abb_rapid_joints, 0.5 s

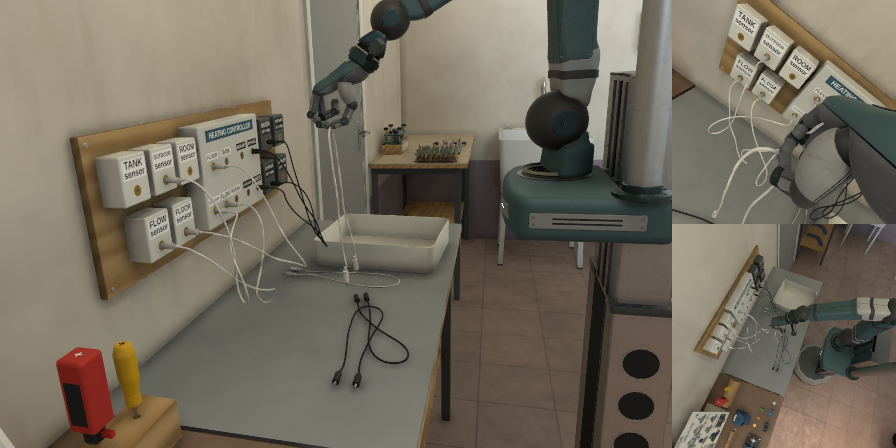R joints -11 -8 127 24 14, 484 108 441, 0 15 -99, 100 1 0, 0, tips 17 43 106, 19 56 107, 7 45 63. Torso joints 757. Base. Camera 173 1135 566, 28 -92 -28, -96 -28 -5
MoveAbsJ [-11.3,-8.3,126.8,23.9,13.8], vmax, fine, tool0;
g_MoveTo 0.0;
Set_thumb [17.3,43.3,106.3];
Set_index [19.0,56.5,107.2];
Set_middle [6.8,45.0,62.7];
Set_torso [756.9];
Set_base [0.0,0.0,0.0];

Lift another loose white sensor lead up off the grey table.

MoveAbsJ [-11.3,-8.3,126.9,23.8,13.7], vmax, fine, tool0;
g_MoveTo 0.1;
Set_thumb [18.3,46.3,104.3];
Set_index [19.0,54.5,106.3];
Set_middle [6.8,45.0,64.2];
Set_base [0.3,0.0,0.0];
